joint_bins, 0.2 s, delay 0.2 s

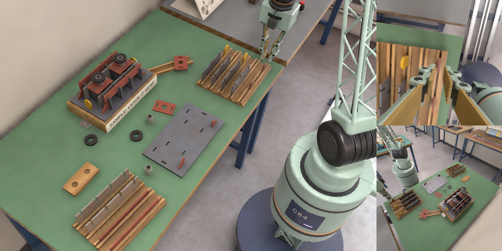R joints 130 19 131 1 30 48, -307 -406 921, 1 0 -100, -1 100 0, 19. Torso joints 21. Base. Camera 878 -60 2001, -52 -31 -80, -54 84 3

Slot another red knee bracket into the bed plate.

128 131 129 128 124 128 28 128 128 128 128
